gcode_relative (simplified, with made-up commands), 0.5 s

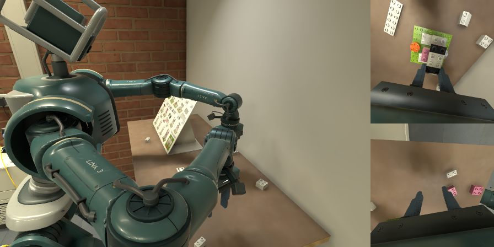R 404 -281 851, 0 0 -100, -96 -27 0, 48. L 557 -53 868, -1 1 -100, 96 28 -1, 30. Base. Camera 191 -659 1287, 28 88 -39, 95 -30 0

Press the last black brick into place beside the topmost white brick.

T2 G91 G1 X0.0 Y0.0 Z0.0 A0.0 B0.0 C0.0 S40.4
